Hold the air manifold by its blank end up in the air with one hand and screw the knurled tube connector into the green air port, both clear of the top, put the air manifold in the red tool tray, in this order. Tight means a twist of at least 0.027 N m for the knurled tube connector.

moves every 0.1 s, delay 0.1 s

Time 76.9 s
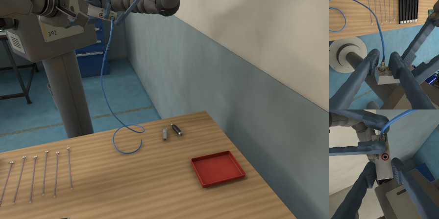C536 R452536424531536588465591476027e352530353 L464542418456587475412453492018e505537497

L501500500
hold
hold
hold
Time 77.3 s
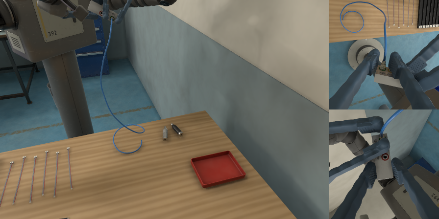C536 R453535424530540587456586475027e353527353 L464542418467591476407464489018e504533497

hold
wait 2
L500500500500500500490
hold
hold
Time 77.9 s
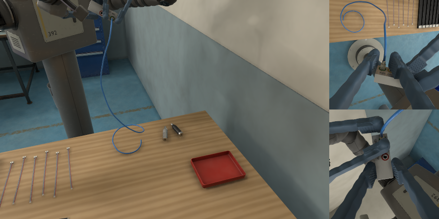C536 R453535424530540587456586475027e353528353 L464542418467591476407464489015e504534497

hold
R500500500500500499500
R500501499501499495500 L500500500499501505500
R499503499502498490500 L500500500498502511500
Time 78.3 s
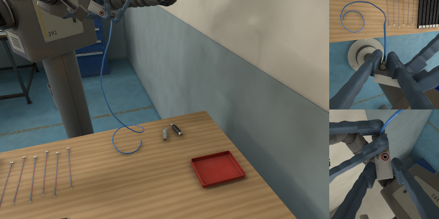C536 R453535424530540587458587475027e353528353 L464542418466591476408463489008e504534497

R498507498503496483500 L499500499497504519500e503534499
R496510497504495477500 L498500499495506526500
R496512497505495472500 L497499500495506531500
R497513497506494471500 L498499500494507533500
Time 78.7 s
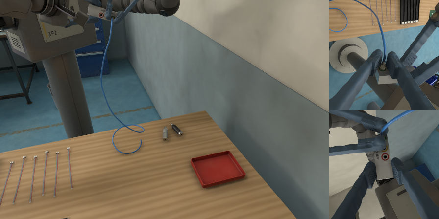C536 R452538423534527590483596478027e349537352 L463542418440576474422438497008e505548497

R498514497506494470500 L499498501494506534500
R499514496506494470500e497532500 L500498500494507534500
R500514497505494470500 L500498500494507534500
R501514497505495471500 L500498500494507534500
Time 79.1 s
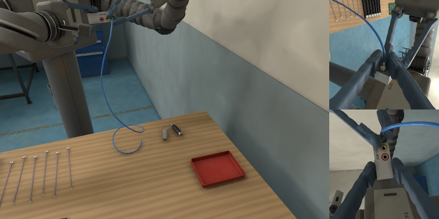C536 R452543422534507594521597485027e347549352 L463542418413543475454412508007e502567496

R502513498506494471500 L500498501494506534500
R504513498506494470500 L501498501494506534500
R505512498506494470500 L501498501494506534500
R506512499506495470500 L501498500494507535500e463545486
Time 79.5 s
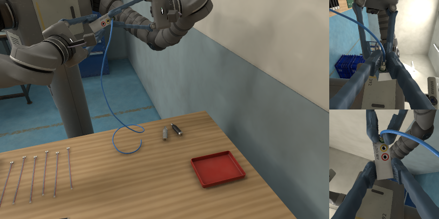C536 R453547422526490596555584494027e353561353 L463541418402502480494402518008e493584493

R507511499506495470500 L501499500494507534500e460543485
R508510500506495471500 L501499500494506532500
R507507500504496476500 L501499501495505526500
R505504501503497483500 L501499501497504520510
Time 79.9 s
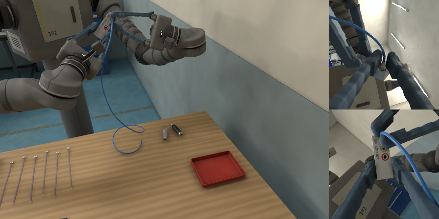C536 R456551421513476596580560504027e363572356 L463540418408463489534409524008e480598488

R503502501502498490500 L500499500498502511500
hold
hold
R500499500500501501500 L500500500500500499500
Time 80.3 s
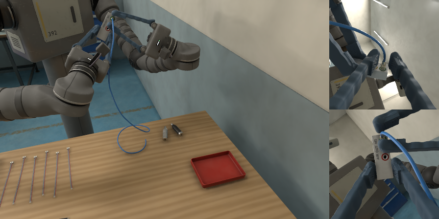C536 R456552422509473596585553507027e367574358 L463540418412454492543413525018e476600487

R498498500499502506500 L500500500501499493500
R496496500497503513500 L500501500503497486500
R493492500495504523500 L499501500505495474500
R491488500494506531500e465464487 L498502500507493464500
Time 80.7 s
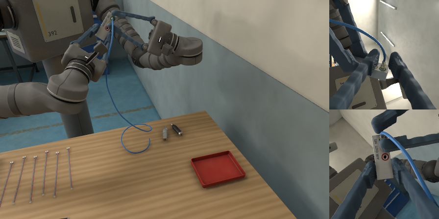C536 R455550422516478596577564502027e361571356 L463540418406468488529407523018e482596489

R490486501493507537500 L499502500508492457500
R491484501493508540500 L500502500508491455500
R493483502493508541500 L501503499508491454500e538437512
R495483502493508540500 L502503500508491454500e531434510
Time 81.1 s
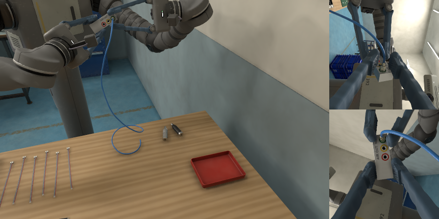C536 R452545422531498595538592490027e349555352 L463541418405521477475404514018e498576495

R497482503492508540500 L502502500509491454500e524431508
R500482503492508540500 L502502500508491454500
R503482503493508540500 L502502500508491454500
R504484503493507539500 L503501500508492456500
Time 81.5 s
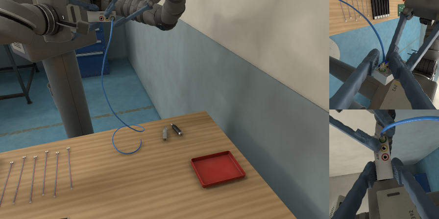C536 R452539423535523591489597479027e348539352 L463542418434571474427432499018e505552497

R504487503494506532500 L503500500506493464500
R503490503496505524500 L503500501504495474500
R503494502498503513500 L502500501502497485500
L501500500
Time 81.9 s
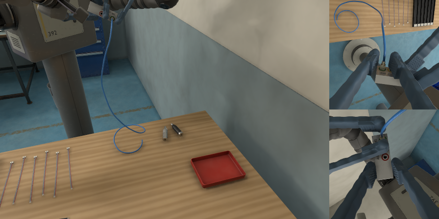C536 R453535424530539587457587475027e353528353 L464542418466591476408463490018e504534497

hold
R500500500500500500500
hold
hold
R500500499 L499500500
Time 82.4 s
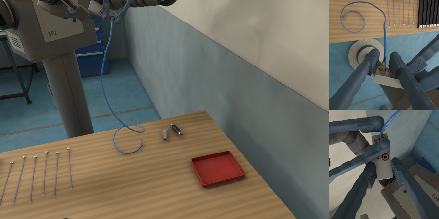C536 R453535424530540587456587475027e354528353 L464542418467591476407464489018e504534497

L499500501500500500490
hold
hold
hold
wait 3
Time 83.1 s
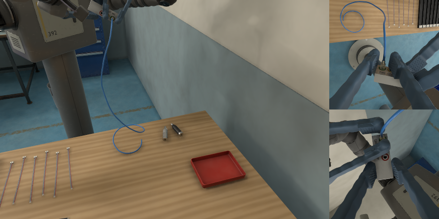C536 R453535424530540587457587475027e353528353 L464542418467591476407464489018e504534497

hold
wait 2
R500500500500500499500 L500500500500500501500
R499502500501499495500 L500500500499501505500
R498504499502498490500 L499500500498502511500
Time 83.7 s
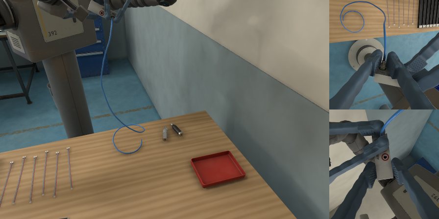C536 R453535424530540587457587475027e353528353 L464542418467591476408463489008e504535497

R497507498503497483500 L499500500497503519500
R497509497504495477500 L498499500496505526500
R497511497505495473500e486529497 L498499500495506531500
R497513496505494471500 L498499500494507534500
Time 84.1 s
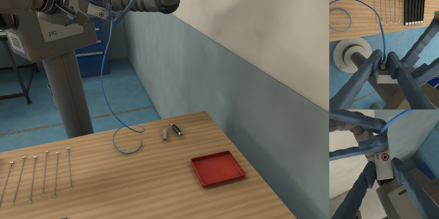C536 R452537423534529590478595478027e349537352 L464542418445579474419442495008e505548498

R498513496505495470500 L498499500494507534500
R499514496506494470500 L499498500494506534500e487555494
R501514497506494470500 L500498500494506534500
R502514497506494470500 L500498500494507534500
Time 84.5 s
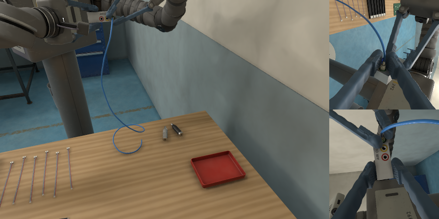C536 R451542422534509594516597484027e347549352 L463542418416548474449414507007e502567496

R503513498506494471500 L500498501494507534500
R503512498506495470500 L500497501494507534500
R505512499506495470500 L501498501494506534500
R506512499506495470500 L501498500494506534500
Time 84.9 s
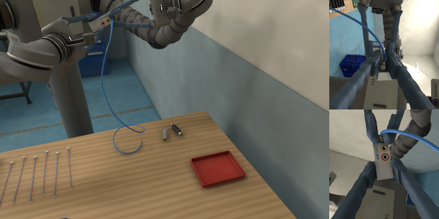C536 R453547422527491596551586494027e353561353 L463541418402507480489402517008e493584493

R507511499505494470500 L501498500494506534500
R508509500505495471500e532526509 L501498500494506533500
R507507500504496477500 L501499501495505527500
R505505501504497483500 L501499501496504519500
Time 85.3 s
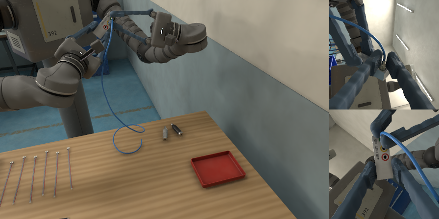C536 R455551421515477596578562503027e363571356 L463540418407466488531408524008e480598489

R503502501502498490500 L500499500498502510500e482511493
L500500500e491505496
L500500500500500501500
hold
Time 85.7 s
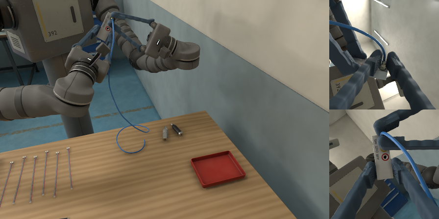C536 R456552421509473596585553507027e367574358 L463540418412454492543413525008e475601487

hold
hold
hold
hold
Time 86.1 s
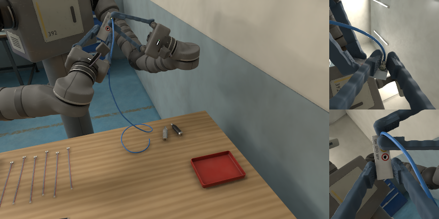C536 R456552421510473596585553507027e367574357 L463540418412454492543413525008e475601487

hold
hold
hold
hold
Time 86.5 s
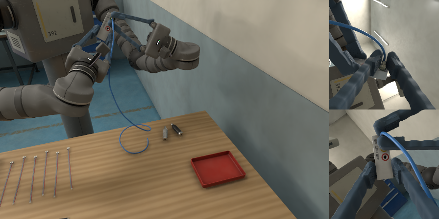C536 R456552421510473596585553507027e367574357 L463540418412454492543413525008e475601487

hold
hold
hold
hold
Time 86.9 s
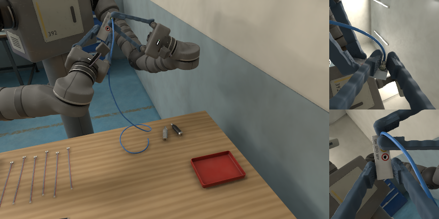C536 R456552421510473596585553507027e367574357 L463540418412454492543413525008e475601487

hold
hold
L500500500500500500506
hold
hold
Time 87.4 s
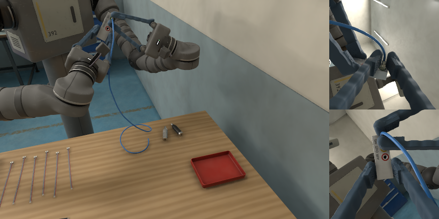C536 R456552421509473596585553507027e367574357 L463540418412454492543413525013e475601487

hold
R500500500500501501500 L500500500500500499500
R498498500499502506500 L500500500501499493500
R496496500498503513500 L500501500503497486500
R493492500496504522500 L499501500505495476500
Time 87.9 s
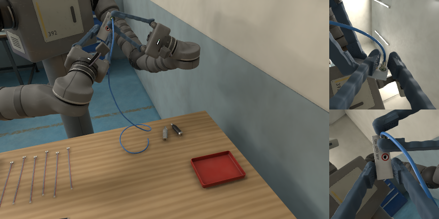C536 R456551422512474596583556505027e364572356 L463540418410458491539411525014e478598488

R491490500495505527500 L499502500506494469500
R492490500495505526500 L500502500505494469500
R494492500496504521500 L501502500504495475486
R497496500498502513500 L501501499503497485500
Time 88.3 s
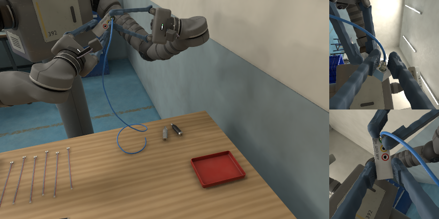C536 R453548422524485596562578497027e354563353 L463541418402492483505402520014e491587492

R499498500499501506500
L500500500
hold
R499500500
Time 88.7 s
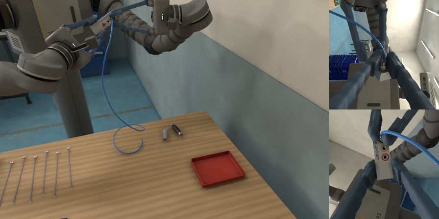C536 R453547422526489596555583495027e353561353 L463541418402501481495402518006e493584493

hold
R500501499500499496500 L501500500499501504500
R501502499501499493500 L501499500498501507500
R502504499502498488500 L501499500498502513500
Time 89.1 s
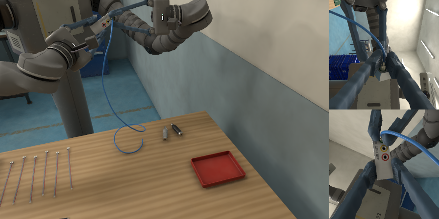C536 R453547422525488596557582495027e354562353 L463541418402499481497402518006e492586492

R503505500503497485500 L501499501497503516500
R504506500504497483500 L501499501497504519500
R505506500504497483500 L502499501496504520500
R505505500503497483500 L501499500496504520500e472524490
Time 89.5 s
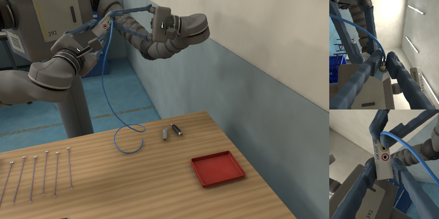C536 R454549421519481596570571500027e359569355 L463540418403479485517404522006e485593490

R505505500503497483500 L501499500497504519500
R504504500503498485500 L501499500497503516500
R503503500502498488500 L501500500498502512500
R501501500501499493500 L501500501499501507500
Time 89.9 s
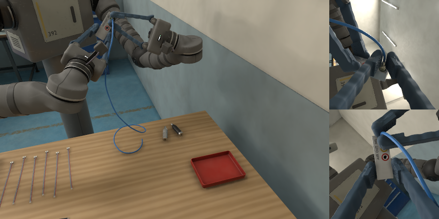C536 R456551421512474596582556505027e366574357 L463540418410458491539411525006e476600487

hold
L501500500500500501500
Re500497499
L501501500
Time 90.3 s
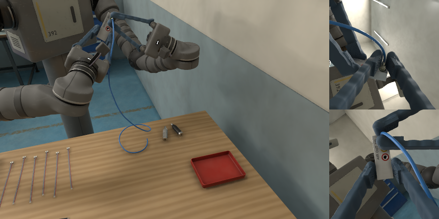C536 R456552421510473596584553506027e366574358 L463540418412454491543413525006e475601487

hold
hold
R500499500
hold
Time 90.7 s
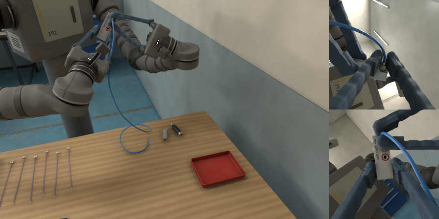C536 R456552421510473596584553506027e366574357 L463540418412454491543413525006e475601487

hold
R499499500
hold
hold
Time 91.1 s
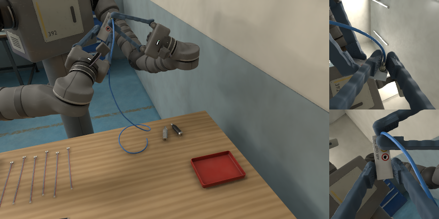C536 R457552421510473596584553506027e366574357 L463540418412454491543413525006e475601487

R500499500501499498500 L501500500499500502500
R500500500501499496500 L501500500499501503500
R501500500501499495500 L501500500499501504500
R501500500501499495500 L501500500499501504500
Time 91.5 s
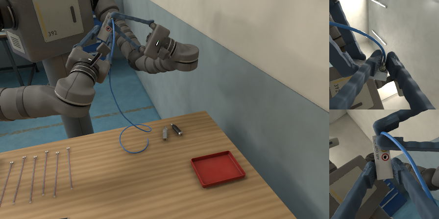C536 R457552421509472596586551507027e368574358 L463540418413451493546415525006e474601486

hold
L501501500500501502500
hold
hold
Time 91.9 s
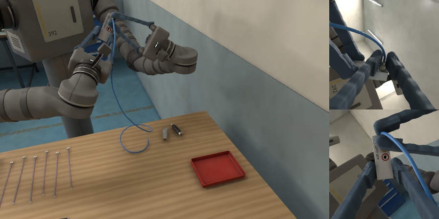C536 R457552421507471596587549508027e369575358 L463540418415448494549417525006e473602486

L500500500500500500510
L500500500500500500508
hold
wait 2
L500500500500500499500
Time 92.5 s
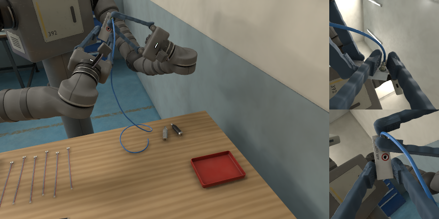C536 R457552421507471596587548508027e369575358 L463540418415448494549417525015e472602486

R500500500500500501500 L499500500500499498500
R498498500499502507500 L499501500501498492500
R495496500497503514500 L498501500503497483500
R491492500495505525500 L498501500505495472500
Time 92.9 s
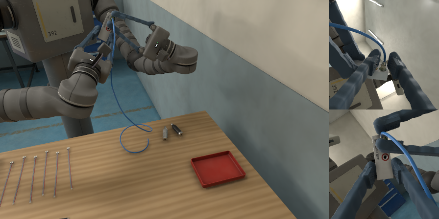C536 R457552421509472596585552507027e366573357 L463540418412453492544414525014e476600487

R490489500494506532500 L499501500507493464500
R491489500494506531500 L500502500507493465500
R493491500495505525500 L500502500505494471486
R496494500498503515500 L501502499503497483500
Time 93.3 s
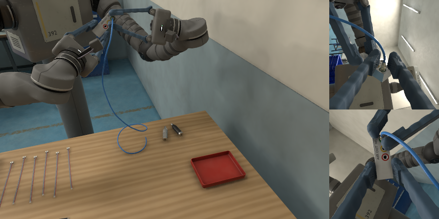C536 R453548422523485596562578497027e354563353 L462540418402491483506402520014e491587492

L501501500501498492500
hold
L500500500
hold
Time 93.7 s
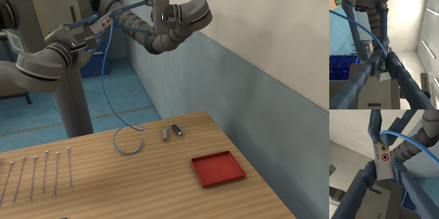C536 R453547422526489596554584495027e352561353 L463541418402502480494402518006e493584493

hold
hold
R500500500
hold
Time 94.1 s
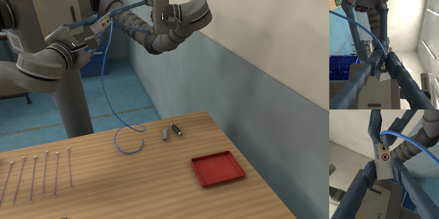C536 R453547422526489596554584495027e352561353 L462541418402502480494402518006e493584493

hold
R501501500500500496500 L500500500500501504500e494505496
R501503500501499493500 L501499500499502508500e490510495
R503505499502498488500 L501499500498503513500e484517493
R503506500503497485500 L501499501497504517500e481522493
